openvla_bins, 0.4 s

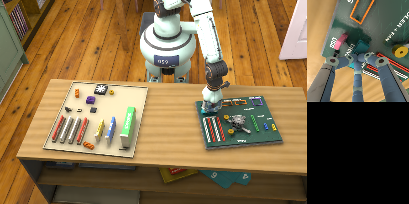R 271 35 1486, 3 68 74, 8 73 -68, 1, tips 0 -9 145, 7 4 145, -7 4 145. Base. Camera 1176, -4 -67 -74

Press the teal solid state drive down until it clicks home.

128 126 125 128 128 128 30 128 125 129 130 129 128 126 129 128 128 128 128
